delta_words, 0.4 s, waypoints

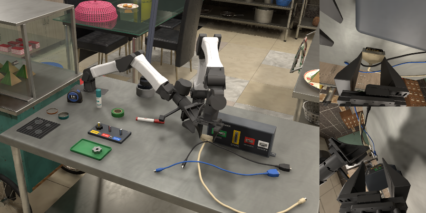R 169 813 1346, 51 24 -82, -6 97 25, 50. L 219 813 1263, -16 95 -28, 92 4 -38, 52. Camera 887, 2 47 88, 100 -3 0

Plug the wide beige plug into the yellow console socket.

R left 5 up 3 near 5 cw 3 open 1 L left 9 down 4 away 12 tipaway 6 ccw 6 tipright 1 close 10
